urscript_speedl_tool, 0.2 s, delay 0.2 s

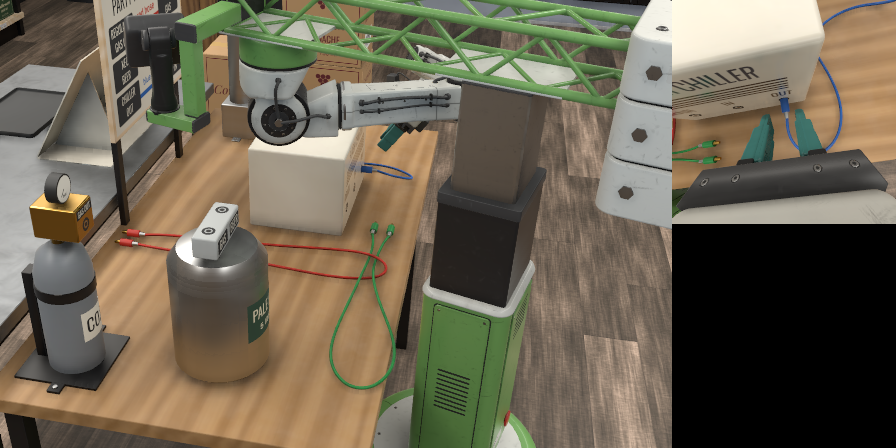R 147 880 1864, -56 82 12, 20 0 98, 32. Base. Camera 1016, 1 52 86, 100 -3 0

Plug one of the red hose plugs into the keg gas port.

speedl(in_tool([0.056, 0.001, -0.082, 0.00, 0.00, 0.00]), a=5)
rq_move(168)
set_base([0.000, 0.000, 0.00])
